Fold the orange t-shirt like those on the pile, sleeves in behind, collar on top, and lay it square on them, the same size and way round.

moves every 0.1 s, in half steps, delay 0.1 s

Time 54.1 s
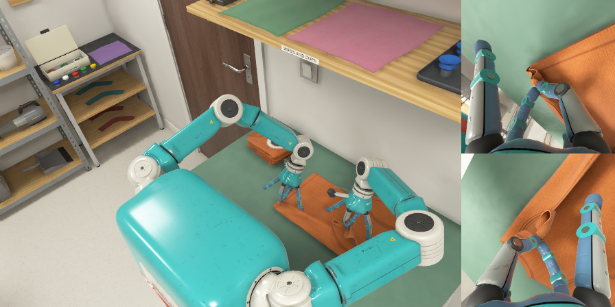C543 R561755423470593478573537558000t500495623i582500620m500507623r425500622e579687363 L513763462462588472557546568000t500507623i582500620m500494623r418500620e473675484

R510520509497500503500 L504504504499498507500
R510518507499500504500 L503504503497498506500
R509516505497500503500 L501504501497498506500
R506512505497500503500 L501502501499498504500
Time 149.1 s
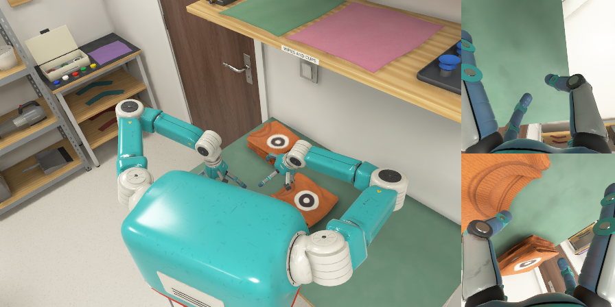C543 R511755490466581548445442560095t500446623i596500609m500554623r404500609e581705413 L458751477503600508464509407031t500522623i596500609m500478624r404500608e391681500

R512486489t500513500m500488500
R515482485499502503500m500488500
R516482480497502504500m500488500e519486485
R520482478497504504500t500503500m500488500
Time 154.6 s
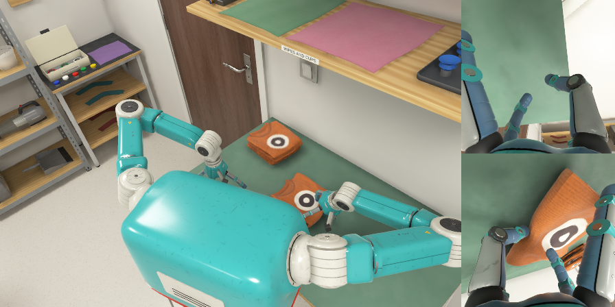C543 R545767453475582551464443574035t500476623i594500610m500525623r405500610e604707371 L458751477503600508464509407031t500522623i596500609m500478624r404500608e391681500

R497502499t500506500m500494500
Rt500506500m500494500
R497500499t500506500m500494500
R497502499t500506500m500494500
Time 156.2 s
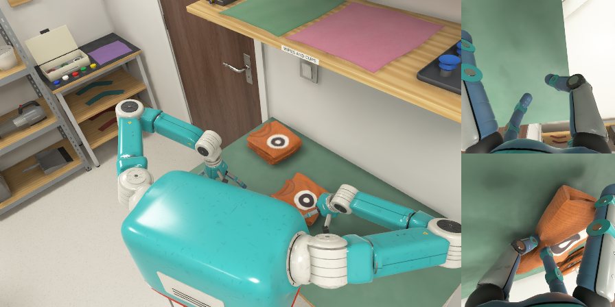C543 R544770453475582551464443574000t500495625i594500611m500509628r406500611e603709372 L458751477503600508464509407031t500522623i596500609m500478624r404500608e391681500

Ri494500504m500461472r505500504
Ri496500503m500461471r504500503
Ri497500502
Rr502500501
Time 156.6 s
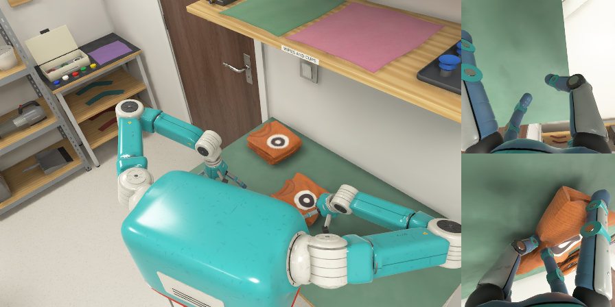C543 R544770453475582551464443574000t500496625i585500617m500508628r414500617e603709372 L458751477503600508464509407031t500522623i596500609m500478624r404500608e391681500

hold
R498494501i501500499
R498488501
R496482502r497500498
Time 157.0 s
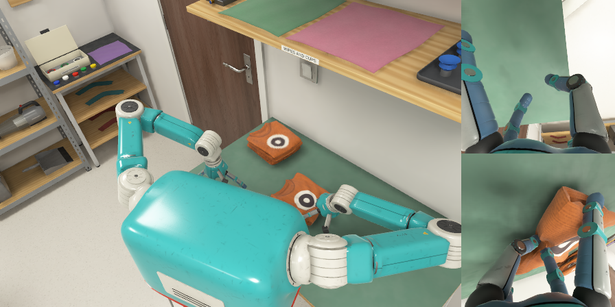C543 R544770453475582551464443574000t500496625i582500619m500508628r419500620e603709372 L458751477503600508464509407031t500522623i596500609m500478624r404500608e391681500

R498480501
R496478502499500498500
R497476504
R497474504497500499500
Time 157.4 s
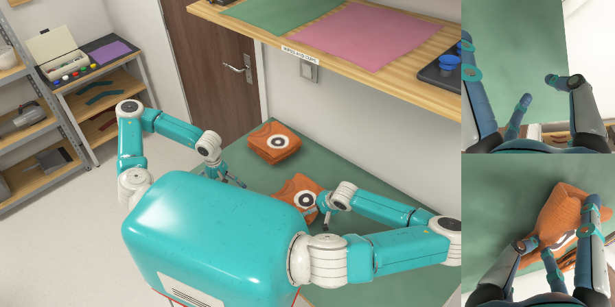C543 R543766453476583551464444574000t500496625i581500620m500508628r418500620e603707373 L458750477503600508464509407031t500522623i596500609m500478624r404500608e391681500

R496472502
R496472502497500499500
R496472502
R496474502
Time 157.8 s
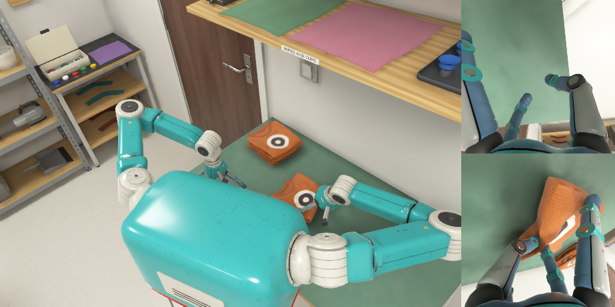C543 R543760454476584549463445575000t500496625i581500620m500508628r418500619e604703375 L458750477503600508464509407031t500522623i596500609m500478624r404500608e391681500

R496476502499500498500
R497476504497500499500
R497478504
R498482501
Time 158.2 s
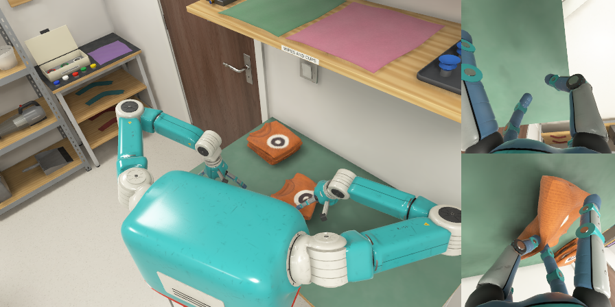C543 R542756455476584549463446576000t500496625i581500620m500508628r418500619e604701376 L458750477503600508464509407031t500522623i596500609m500478624r404500608e391681500

R498486501499500498500
hold
hold
hold
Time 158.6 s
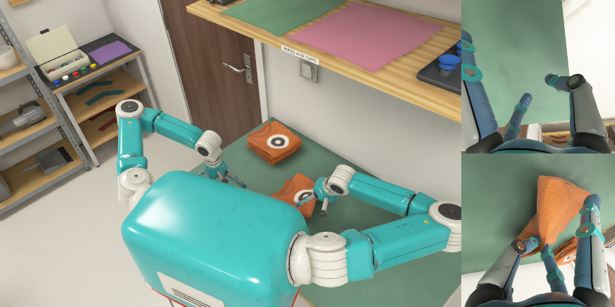C543 R542754455477585548463447576000t500496625i581500620m500508628r418500619e604700377 L458751477503600508464509407031t500522623i596500609m500478624r404500608e391681500

hold
R497490499
R496482502503502501500e498488505
R496476505
R494474506503502501500
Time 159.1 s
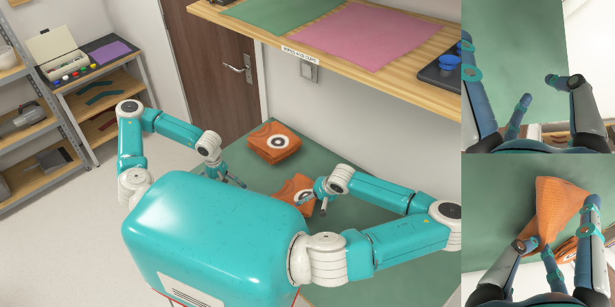C543 R542752456477584549464446576000t500496625i581500620m500508628r418500619e604698378 L458751477503600508464508407031t500522623i596500609m500478624r404500608e391681500

R492470507
R491466509503502501500
R490464510504504503500
R489462513504504503500
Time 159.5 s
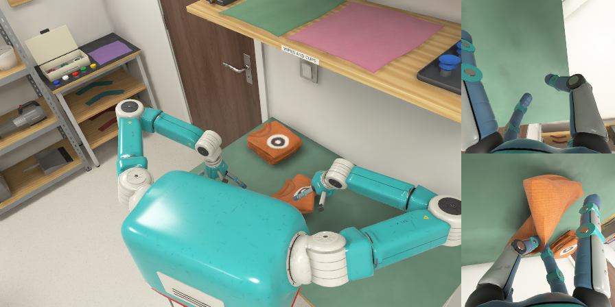C543 R540746458477583551465444575000t500496625i581500620m500508628r417500619e603696379 L458751477503600508464509407031t500522623i596500609m500478624r404500608e391681500

R487460514504504503500
R488458516503504501500
R488458516503504501500
R487458518504506503500
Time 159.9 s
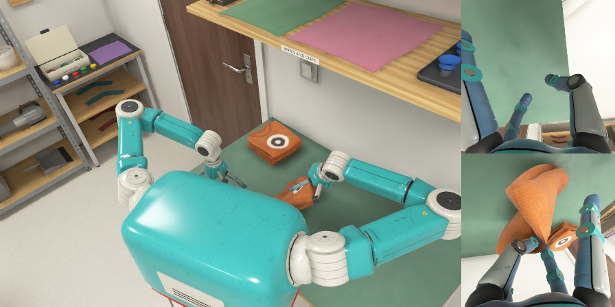C543 R538738461478582553468442575000t500496625i581500620m500508628r417500619e602692383 L458751477503600508464509407031t500522623i596500609m500478624r404500608e391681500

R485456519505506502500
R485456522504506500500
R486458524503506501500
R486460524504506503500
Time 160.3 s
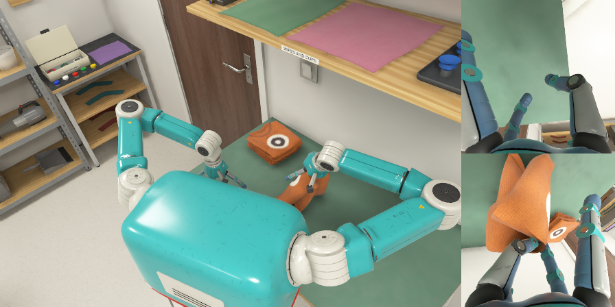C543 R535729466479580557472440575000t500496625i581500620m500508628r417500619e600689389 L458750477503600508464509407031t500522623i596500609m500478624r404500608e391681500

R486460524505504502500
R487462526505504502500
R489464526504506500500
R490466528504506500500
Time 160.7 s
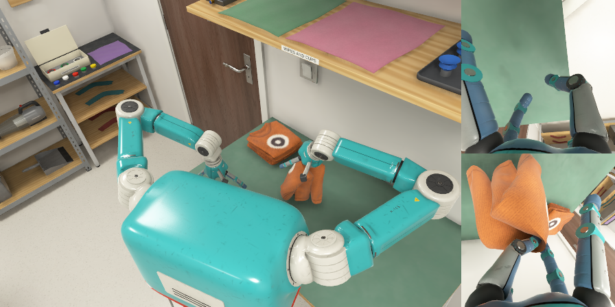C543 R532721471480578560476437574000t500496625i581500620m500509628r417500619e597687394 L458751477503600508464509407031t500522623i596500609m500478624r404500608e391681500

R491470530504506503500
R493472529504504503500
R494474526504504500500e489482517
R496476525504504500500e485482519
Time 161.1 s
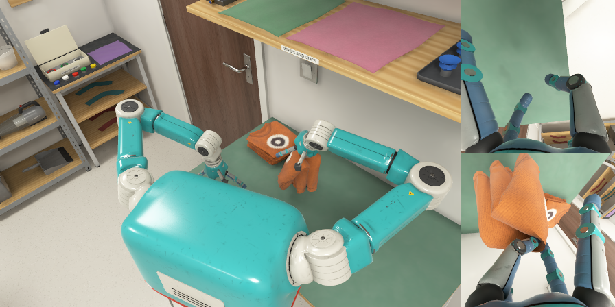C543 R531715478482576563479435573000t500496625i581500620m500509628r417500619e595684399 L458751477503600508464509407031t500522623i596500609m500478624r404500608e391681500

R496478523503504501500e489490517
R497480520503504501500
R496484518
R497488515503502501500
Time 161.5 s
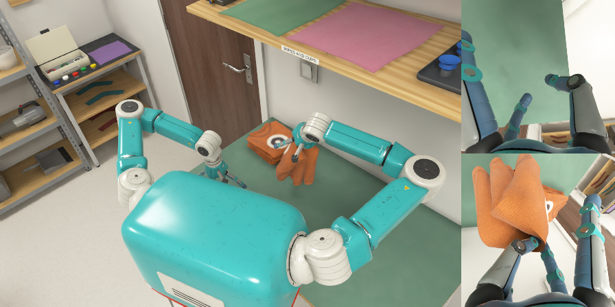C543 R530712483483575564481433572000t500496625i581500620m500509628r417500619e592682402 L458751477503600508464508407031t500522623i596500609m500478624r404500608e391681500

R498492508
hold
R499496498
hold
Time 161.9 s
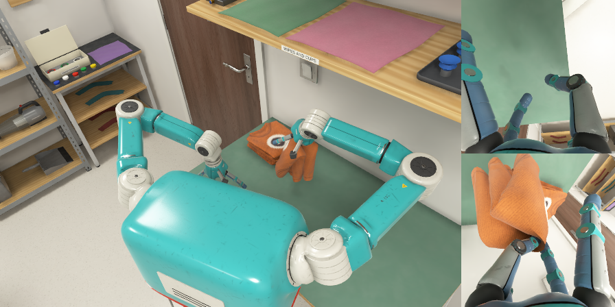C543 R530711485483574565482433572000t500496625i581500620m500509628r417500619e592682402 L458751477503600508464509407031t500522623i596500609m500478624r404500608e391681500

hold
hold
hold
hold
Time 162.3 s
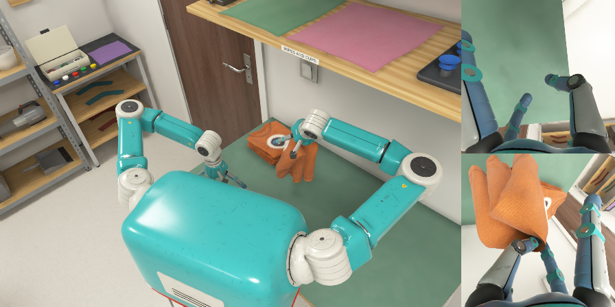C543 R530710485483574565482433572000t500496625i581500620m500509628r417500619e592682402 L458751477503600508464509407031t500522623i596500609m500478624r404500608e391681500

E502495
E508474
E516444
E524416
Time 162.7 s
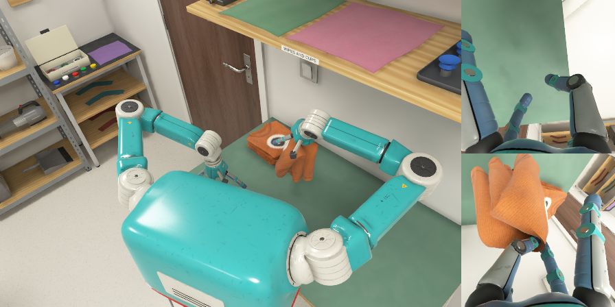C543 R530710485483574565482433572000t500496625i581500620m500509628r417500619e592682402 L458751477503600508464509407031t500522623i596500609m500478624r404500608e391681500

E527405
E524415
E516444
hold
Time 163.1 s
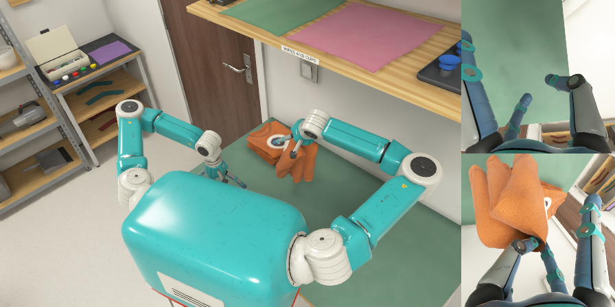C543 R530711485483574565482433572000t500496625i581500620m500509628r417500619e592682402 L458751477503600508464509407031t500522623i596500609m500478624r404500608e391681500

hold
hold
hold
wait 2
R500496496495500498500
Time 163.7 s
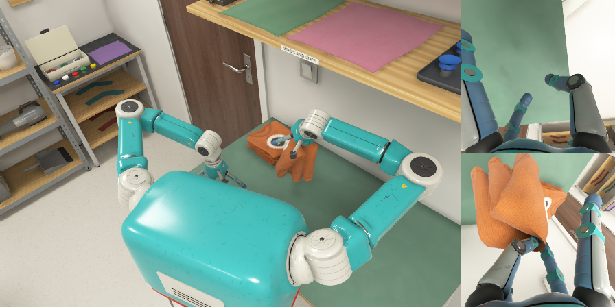C543 R530711485483574565482433572000t500496625i581500620m500509628r417500619e592682402 L458751477503600508464509407031t500522623i596500609m500478624r404500608e391681500

R502496495492500495500
R504496492489498493500
R503498490485498493500
R505496490484500491500
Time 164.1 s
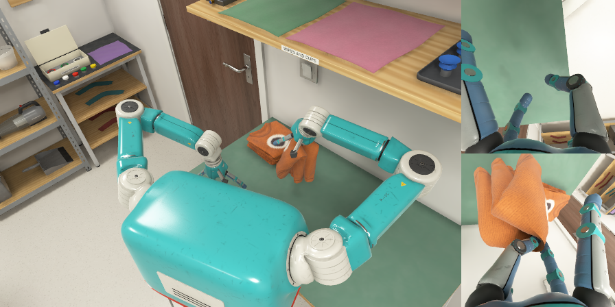C543 R531711484485578561480437575000t500496625i581500620m500508628r417500619e591680403 L458751477503600508464509407031t500522623i596500609m500478624r404500608e391681500

R505496490481500490500
R507496489479498489500
R506496487477498489500
R506496487477498489500
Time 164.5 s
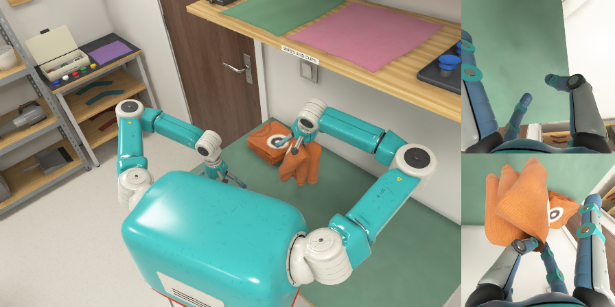C543 R532711482492588547474452584000t500496625i581500620m500508628r417500619e587675407 L458751477503600508464509407031t500522623i596500609m500478624r404500608e391681500

R508498486476498488500
R508498486475498486500
R508496486474498486500
R507496485474498486500
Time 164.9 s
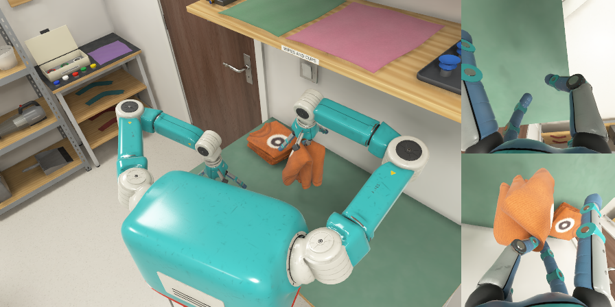C543 R534711479500595531470471591000t500496625i581500620m500508628r417500619e583672411 L458751477503600508464509407031t500522623i596500609m500478624r404500608e391681500

R507498485474498486500
R508498486474498486500
R506498487474498486500
R506498487475498486500
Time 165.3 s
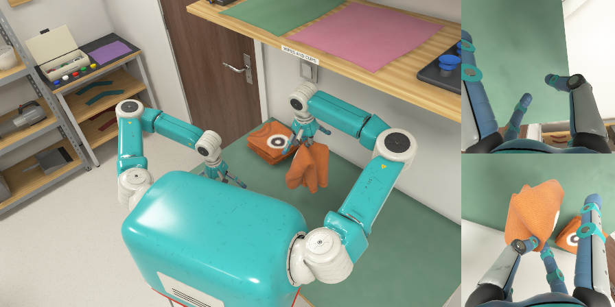C543 R536711475509599511466492594000t500495625i581500620m500508628r417500619e577669416 L458751477503600508464509407031t500522623i596500609m500478624r404500608e391681500

R506498487475498486500e471478515
R508496486476498488500e470466511
R506496487479498489500e470468511
R506498487479500489500e470474511
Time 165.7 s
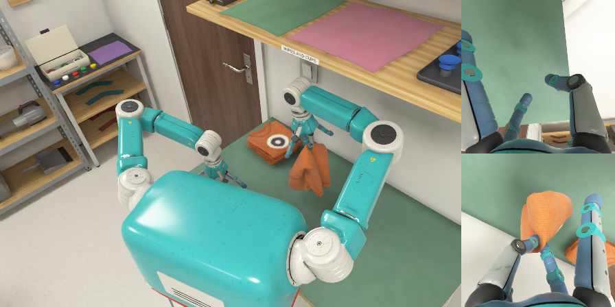C543 R538711472518598494465513593000t500495625i581500620m500508628r417500619e571664418 L458751477503600508464509407031t500522623i596500609m500478624r404500608e391681500

R505498490481500490500e470476511
R505498490484498491500e474482510
R503498490484498491500e476488509
R504498492486500492500e479490508
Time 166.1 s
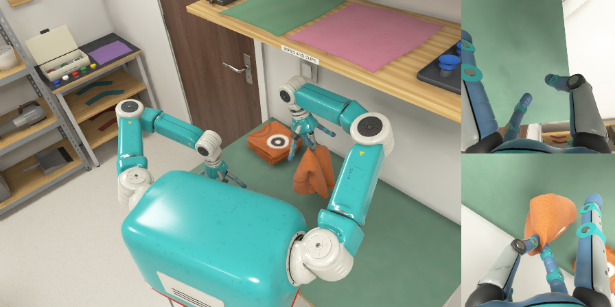C543 R539712470525595480465528590000t500495625i581500620m500508628r417500619e565660421 L458751477503600508464508407031t500522623i596500609m500478624r404500608e391681500

R502498495490500495500
R500498496
hold
hold
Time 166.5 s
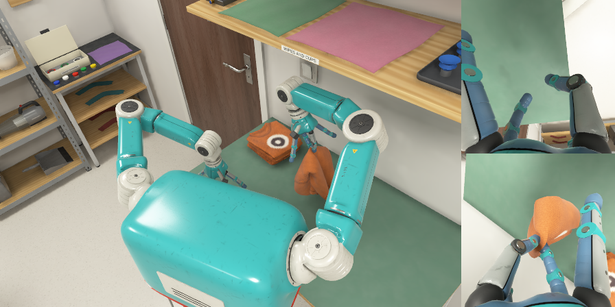C543 R540712469528593475466534588000t500495625i582500620m500508628r417500619e563659421 L458751477503600508464509407031t500522623i596500609m500478624r404500608e391681500

R499496498
hold
hold
hold
R509496490e503482490
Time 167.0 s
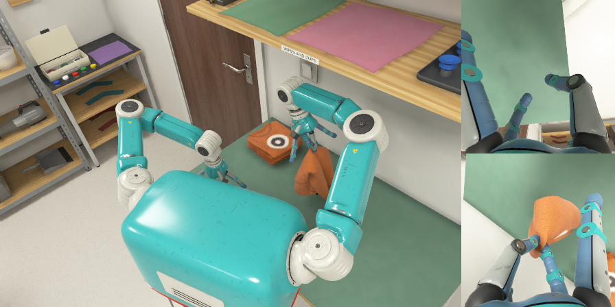C543 R540712469528593475466534588000t500495625i582500620m500508628r417500619e563659421 L458751477503600508464508407031t500522623i596500609m500478624r404500608e391681500

R518498480e511472479
R527496471e526478473
R532498465e537488469
R538498460502500499500
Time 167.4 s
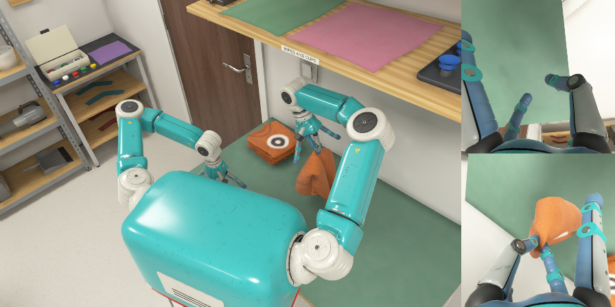C543 R544712465528593475466534588000t500495625i582500620m500508628r417500619e568654416 L458750477503600508464509407031t500522623i596500609m500478624r404500608e391681500

R541500457
R544498453
R548500450501500502500
R552500446
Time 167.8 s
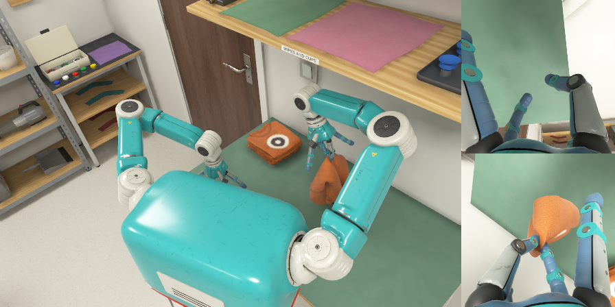C543 R554712456528593476466533588000t500495625i582500619m500508628r417500619e579653406 L458751477503600508464508407031t500522623i596500609m500478624r404500608e391681500

R554502444
R554502444502500499500e543494437
R555502443
R555502443
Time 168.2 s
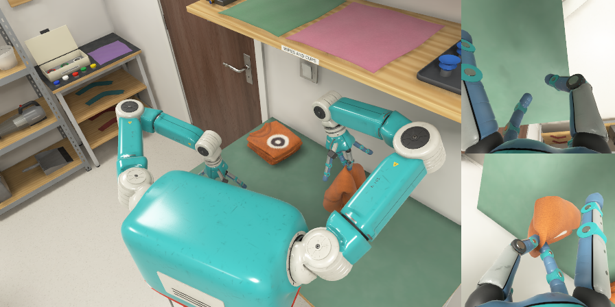C543 R564713446528593477466532588000t500495625i582500619m500508628r417500619e587653396 L458751477503600508464508407031t500522623i596500609m500478624r404500608e391681500

R555506443503500501500
R554508444
R552508444503498501500
R550510445503498501500
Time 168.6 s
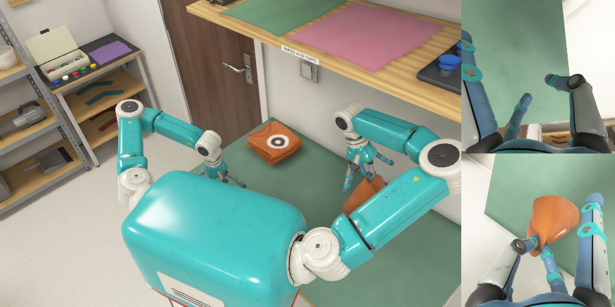C543 R576715434527594479466530589000t500495625i582500619m500508628r417500619e595654381 L458751477503600508464508407031t500522623i596500609m500478624r404500608e391681500

R549510449
R546512453503500501500e513506438
R541514457
R536510459502498499500
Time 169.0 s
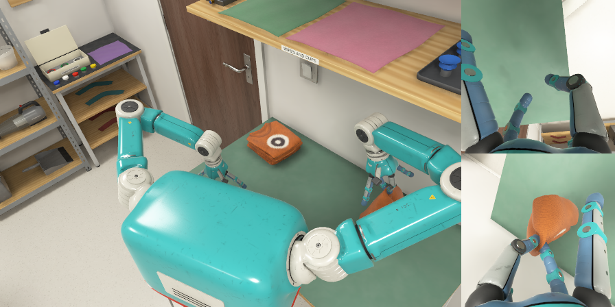C543 R588719422526595481465528589000t500495625i582500619m500508628r417500619e600657364 L458751477503600508464508407031t500522623i596500609m500478624r404500608e391681500

R533510464
R526510471503500501500
R519508478
R508504493500500500500
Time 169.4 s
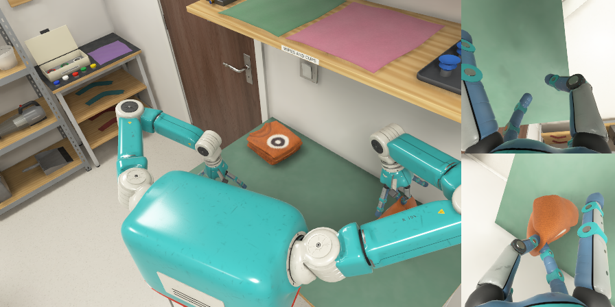C543 R595721415526595483464526590000t500495625i583500619m500508628r417500619e601659355 L458750477503600508464509407031t500522623i596500609m500478624r404500608e391681500

R494506507497500499500
R485508518495500498500
R484508521
R482510522497500499500
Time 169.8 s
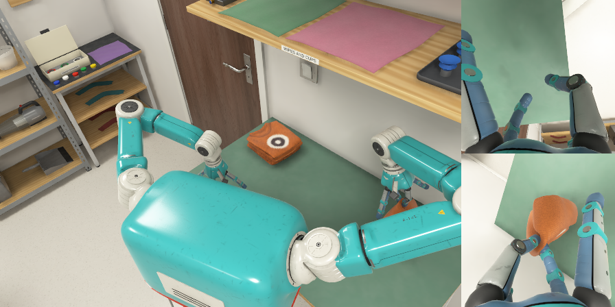C543 R594723416527594481464528589000t500495625i583500619m500508628r417500619e601659358 L458750477503600508464509407031t500522623i596500609m500478624r404500608e391681500

R481512522495500498500
R478514527495500498500
R477516530495500498500
R475518531495500498500
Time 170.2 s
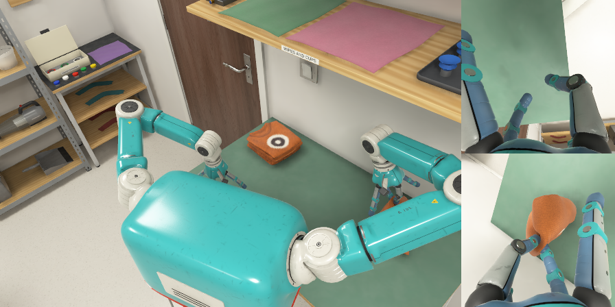C543 R590727422528593478465532588000t500495625i583500619m500508628r417500619e600660370 L458751477503600508464509407031t500522623i596500609m500478624r404500608e391681500

R475520531493500498500
R474522533493500498500e486508561
R475524535493500498500e483506562
R473524536493500498500
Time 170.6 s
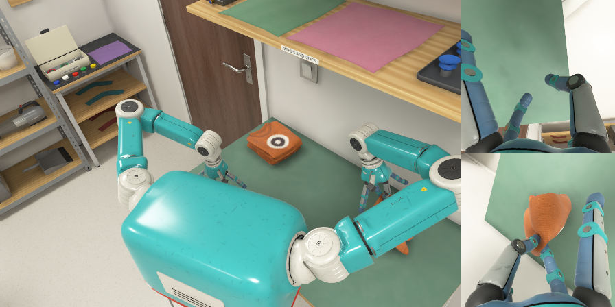C543 R584732430529592473465537586000t500495625i583500619m500508628r417500619e598662383 L458750477503600508464509407031t500522623i596500609m500478624r404500608e391681500

R471526537493500498500
R471528537491500499500
R471528537491502499500
R471530537493502498500
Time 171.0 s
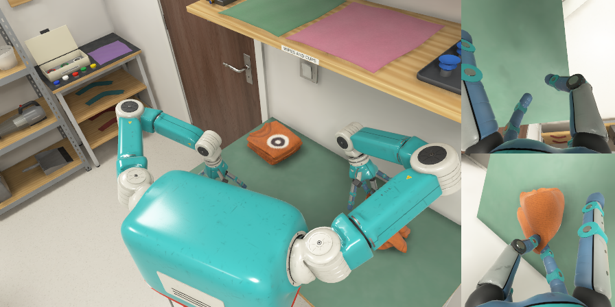C543 R579738438530589467466543584000t500495625i583500619m500508628r417500619e593666396 L458751477503600508464509407031t500522623i596500609m500478624r404500608e391681500

R471530537493500498500
R474530538493500498500
R474532538494500500500
R473534536494502500500
